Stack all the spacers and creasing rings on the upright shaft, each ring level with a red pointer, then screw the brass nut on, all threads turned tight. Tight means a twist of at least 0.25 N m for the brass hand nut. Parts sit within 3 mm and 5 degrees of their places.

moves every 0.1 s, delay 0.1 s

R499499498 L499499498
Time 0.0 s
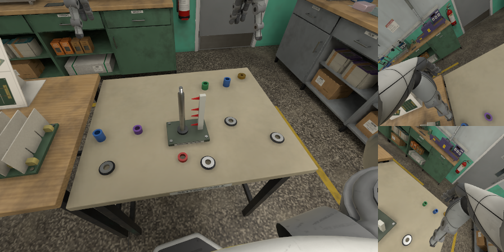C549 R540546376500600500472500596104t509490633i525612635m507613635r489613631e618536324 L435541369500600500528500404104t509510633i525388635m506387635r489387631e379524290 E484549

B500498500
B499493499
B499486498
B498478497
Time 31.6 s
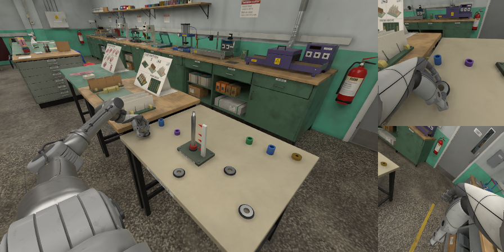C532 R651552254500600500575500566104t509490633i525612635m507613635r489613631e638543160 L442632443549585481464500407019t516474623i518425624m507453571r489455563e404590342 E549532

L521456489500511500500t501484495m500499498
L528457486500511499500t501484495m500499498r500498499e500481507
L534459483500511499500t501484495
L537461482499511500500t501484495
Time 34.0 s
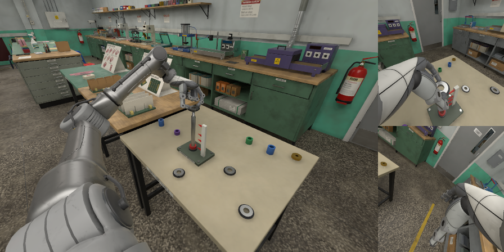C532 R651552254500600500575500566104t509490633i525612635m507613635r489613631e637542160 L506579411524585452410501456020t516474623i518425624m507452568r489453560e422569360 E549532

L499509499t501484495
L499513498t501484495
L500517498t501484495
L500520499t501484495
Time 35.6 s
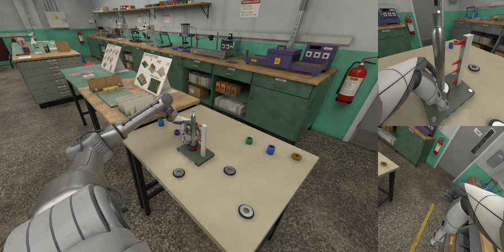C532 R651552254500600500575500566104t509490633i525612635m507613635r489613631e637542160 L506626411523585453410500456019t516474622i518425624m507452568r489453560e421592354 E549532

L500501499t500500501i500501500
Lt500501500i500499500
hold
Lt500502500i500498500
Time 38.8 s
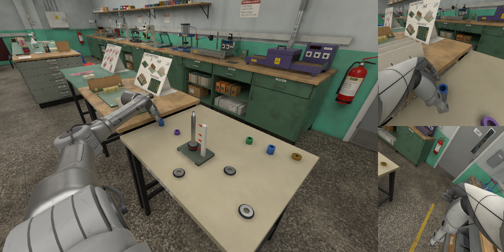C532 R651552254500600500575500566104t509490633i525612635m507613635r489613631e638542160 L458623470552585510519500402025t515478622i517420624m507453580r489456571e416584353 E549532

L504507503
L507514507500501501500
L506516506
L502514502501500500500
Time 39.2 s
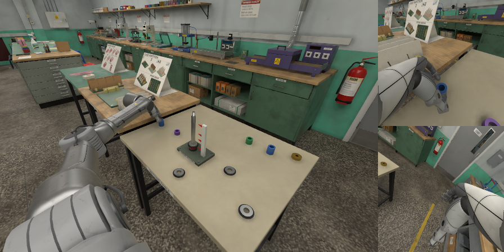C532 R651552254500600500575500566104t509490633i525612635m507613635r489613631e638542160 L460627472552585509519499402025t515478622i517420624m507453580r489456571e419586355 E549532

L499511498
L499506498t500498500i500502500
L500502499t501495500i501506500
L500501499
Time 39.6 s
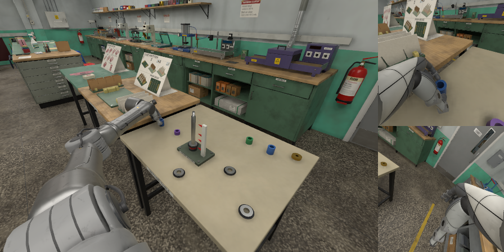C532 R651552254500600500575500566104t509490633i525612635m507613635r489613631e638542160 L460632473552585510519500402025t515478622i517421624m507453580r489456571e421589355 E549532

Lt501495500i501506500
L500499498t501495500i501506500
Lt500500499i500501499
Lt500495498i500506497m500500499r500500499
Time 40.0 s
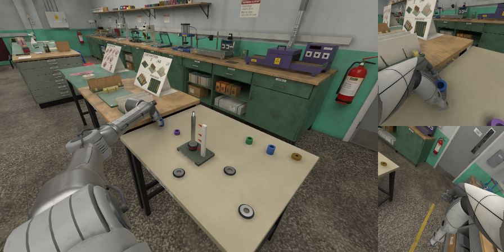C532 R651552254500600500575500566104t509490633i525612635m507613635r489613631e638542160 L460633473552585510519500402017t516473623i518426624m507453580r489456571e421589355 E549532

Lt501490497i502510495m500500496r500500497
Lt501487497i502513495
Lt501487497m500500497r500500497
Lt501487497m500500497r500500497
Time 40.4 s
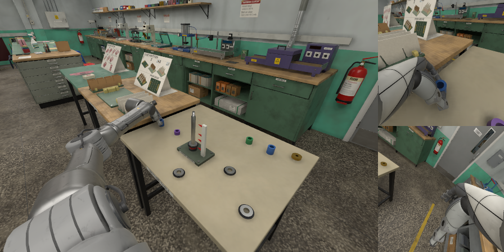C532 R651552254500600500575500566104t509490633i525612635m507613635r489613631e638542160 L460633472552585510519500402016t516472622i518428623m507453577r489456568e421589355 E549532

Lt501488497m500500497r500500497
L499497498t501488497m500500497r500500497
Lt501488497m500500497r500499497
Lt501488497m500500497r500499497
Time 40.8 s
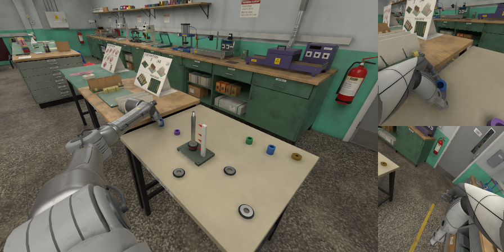C532 R651552254500600500575500566104t509490633i525612635m507613635r489613631e638542160 L460632472552585510519500402015t516472622i518428623m507453573r489456564e421589354 E549532

Lt501488497m500500497r500499497
Lt501488497m500500497
L500496499t501488497m500499498r500499498
L500494499t501488497m500499498r499498499
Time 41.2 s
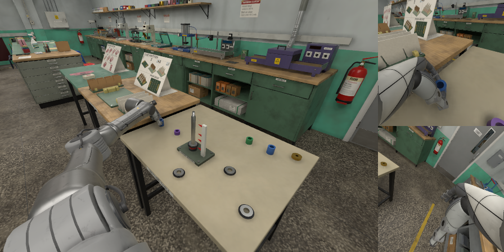C532 R651552254500600500575500566104t509490633i525612635m507613635r489613631e638542160 L460632472552585510519500402015t516472622i518428623m507453569r489455561e421589355 E549532

L501487498500503500500t501488497i502512496m500499499
L501478498500510500500t501488497
L504467494500515500500t501488497
L510458487500517500500t501488497
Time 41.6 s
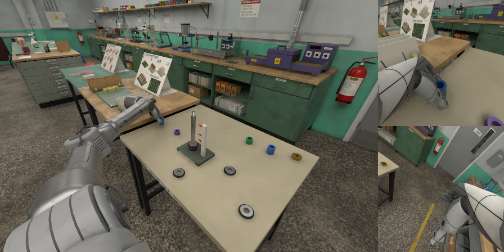C532 R651552254500600500575500566104t509490633i525612635m507613635r489613631e638542160 L460626472553585505510500400016t516472622i518428623m507452568r488453560e421584356 E549532

L515455479500518500500t501488497
L521456472500518500500t501488497
L525459467500518500500t501488497e488482497
L526461465499518500500t501488497e490481497
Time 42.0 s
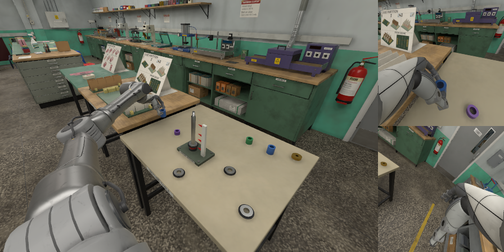C532 R651552254500600500575500566104t509490633i525612635m507613635r489613631e638542160 L467611464552585494487501401016t516472622i518428623m507452568r488453560e418578356 E549532

L526462464499519500500t500488497
L527462464499519499500t500488497
L528463464499518499500t500488497
L528463464499518500500t500488497
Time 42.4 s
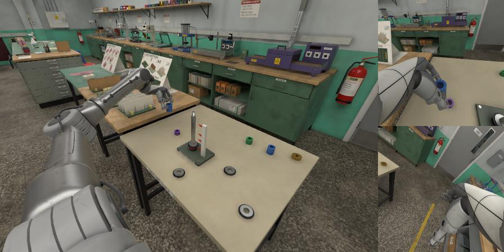C532 R651552254500600500575500566104t509490633i525612635m507613635r489613631e638543160 L478595449549585481462501408016t516472622i518428623m507452568r488453560e413570354 E549532

L528463463499518500500t500488497
L529465461499519500500t500488497
L530471460499519499500t500488497
L532477458499518499500t500488497
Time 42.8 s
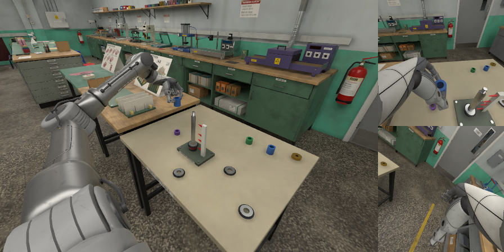C532 R651552254500600500575500566104t509490633i525612635m507613635r489613631e638542160 L490581433541585468439500421016t516472622i518428623m507452568r488453560e414565356 E549532

L532486459499518500500t500488497e510499506
L529494463499518500500t500488497e512502507
L523499470499518499500t500488497e515504509
L516502479499518499500t500488497
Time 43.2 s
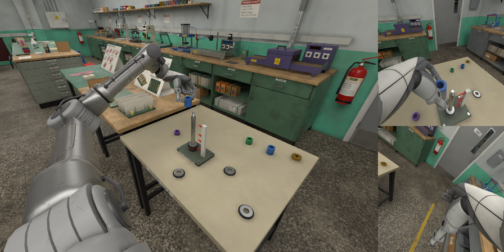C532 R651553254500600500575500566104t509490633i525612635m507613635r489613631e637543160 L502575417532585458420500440016t516472622i518428623m507452568r488453560e417565358 E549532

L510501487500514500500t500488497
L505500494500507500500t500488497
L501498497t500488497
Lt500488497
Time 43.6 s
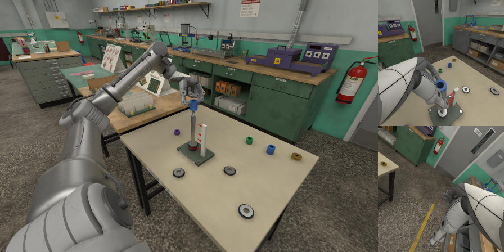C532 R651552254500600500575500566104t509490633i525612635m507613635r489613631e637542160 L507575411523585453410500456016t516472622i518428623m507452568r488453560e422566360 E549532

Lt500488497
Lt500488497
Lt500488497
L500500499t500488497
L499501499t500488497
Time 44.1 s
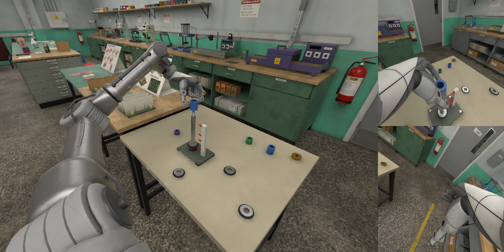C532 R651552254500600500575500566104t509490633i525612635m507613635r489613631e637542160 L507575411523585453410500456016t516472622i518428623m507452568r488453560e423566361 E549532

Lt500488497
Lt500488497
L500498498t500488497
Lt500488497
L499500498t500488497
L498502497t500488497
L498507497t500488497
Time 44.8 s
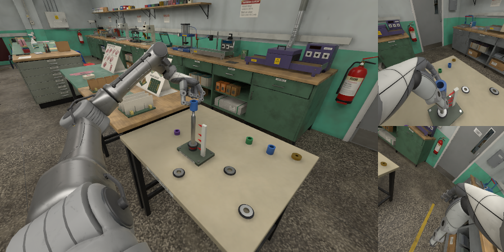C532 R651552254500600500575500566104t509490633i525612635m507613635r489613631e637542160 L507576411523585453410500456016t516472622i518428623m507452568r488453560e422566360 E549532

L499511498t500488497
L500515499t500488497
L500519499t500488497
L499523499t500488497
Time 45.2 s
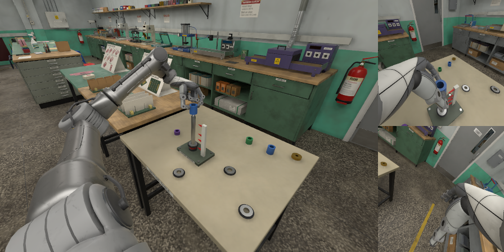C532 R651552254500600500575500566104t509490633i525612635m507613635r489613631e637542160 L507581410523585453410500456016t516472622i518428623m507452568r488453560e421569360 E549532

L499525499500500500500t500488497
L500531498t500488497
L500536498t500488497
L500541499t500488497
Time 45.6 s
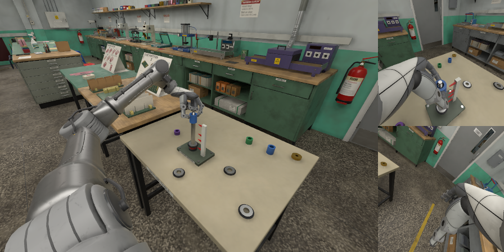C532 R651552254500600500575500566104t509490633i525612635m507613635r489613631e637542160 L507592410523585452410500456016t516472622i518428623m507452568r488453560e421575358 E549532

L499543499t500488497
L499541498t500488497
L500535498t500488497
L500525499t500488497
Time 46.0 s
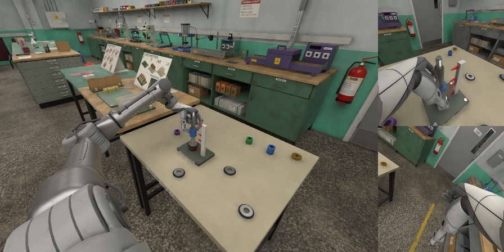C532 R651552254500600500575500566104t509490633i525612635m507613635r489613631e637542160 L506611410523585452410500456016t516472622i518428623m507452568r488453560e420585356 E549532

L499516499t500488497
L499509498t500488497
L500505498t500491498i502509497
L500502499t500497499i501503499
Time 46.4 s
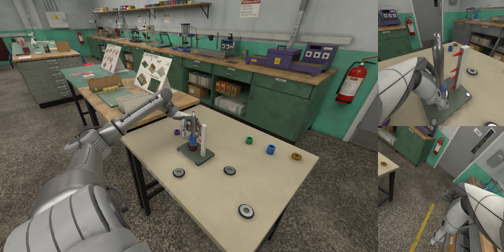C532 R651552254500600500575500566104t509490633i525612635m507613635r489613631e637542160 L506619410523585452410500456016t516472622i518428623m507452568r488453560e421589354 E549532

Lt500501500i499500500
L500499499i499500500
Lt500501500i500499500
Lt500501500
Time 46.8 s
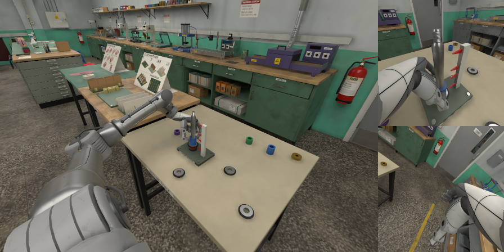C532 R651552254500600500575500566104t509490633i525612635m507613635r489613631e637542160 L507620410523585452410500456018t516474622i517426624m507452568r488453560e421590354 E549532

Lt500503500i500497500
Lt499505500i499494500m500501504r500501503
Li499495500m500501506r501503506
Lt499502500m500500506r501503507
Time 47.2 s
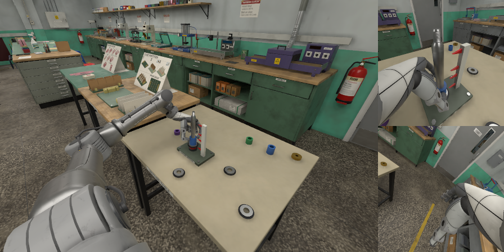C532 R651552254500600500575500566104t509490633i525612635m507613635r489613631e637542160 L507620410523585452410500456024t515477622i517422624m507452570r489454562e421589354 E549532

L499498499m500500507r501502507
Lm500500506
Lm500501505r500500503
hold
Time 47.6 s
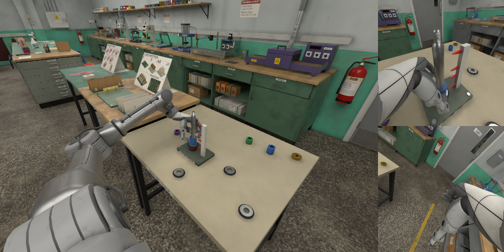C532 R651552254500600500575500566104t509490633i525612635m507613635r489613631e637542160 L506620410523585452410500456026t515478622i517420624m507453577r490457569e421589354 E549532

Lr500500501
L498496502
L494491508
L486486513
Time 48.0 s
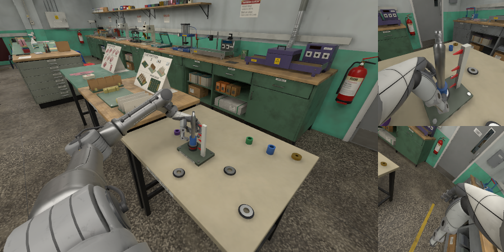C532 R651552254500600500575500566104t509490633i525612635m507613635r489613631e637542160 L506619411523585452410500456025t515478622i517420624m507453580r490457571e421589355 E549532

L474482514
L463483505e485484496
L455489490
L455495476
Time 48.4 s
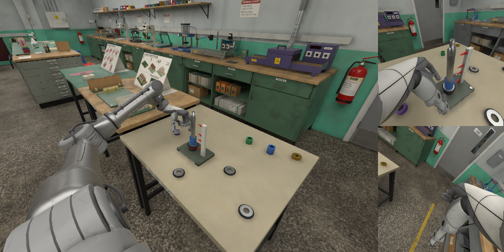C532 R651552254500600500575500566104t509490633i525612635m507613635r489613631e637542160 L493613415524585453410500456025t515478622i517420624m507453580r490457571e418584355 E549532

L461498465
L476499456
L497500450
L515503450
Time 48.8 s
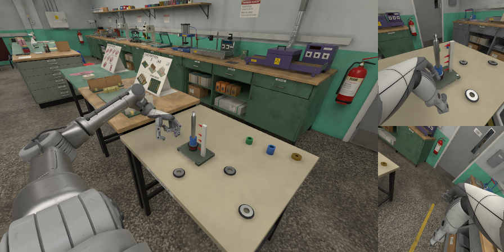C532 R651552254500600500575500566104t509490633i525612635m507613635r489613631e638543160 L480613400524585453410500456025t515478622i517420624m507453580r490457571e402582342 E549532

L527509454
L525516460e493509489
L514525466e493512487
L503527474
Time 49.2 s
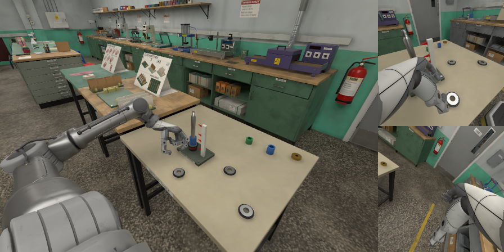C532 R651552254500600500575500566104t509490633i525612635m507613635r489613631e637542161 L489618382523585453410500456025t515478622i517420624m507453580r490457571e395585335 E549532

L498521482
L497513489
L498507494
L499502498
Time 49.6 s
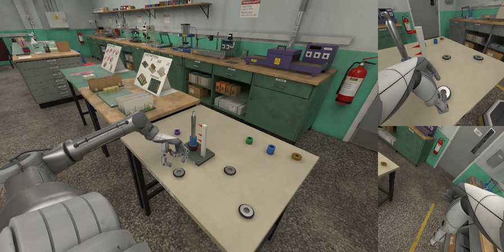C532 R651552254500600500575500566104t509490633i525612635m507613635r489613631e638542161 L489626376523585452410500456025t515478622i517420624m507453580r490457571e392590329 E549532

hold
hold
L505507497
L509514495
L506516496
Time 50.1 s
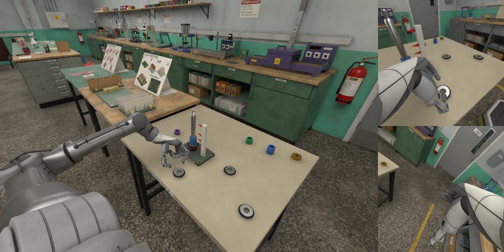C532 R651552254500600500575500566104t509490633i525612635m507613635r489613631e638543161 L489628376523585452410500456025t515478622i517420624m507453580r490457571e392591329 E549532

L502514498
L500511499
L499508499t500499500i500502500
L499504499t501495500i501505500
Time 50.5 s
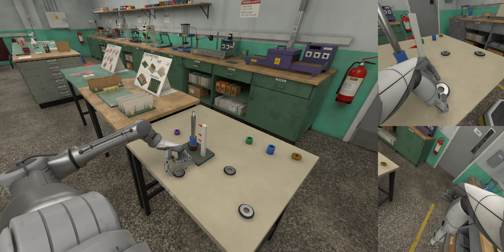C532 R651552254500600500575500566104t509490633i525612635m507613635r489613631e638542161 L491634375523585452410500456025t515478622i517420624m507453580r490457571e393594328 E549532

L500501499
L500500499i501505500
Lt500501500i500505500
Lt500499500i500501500
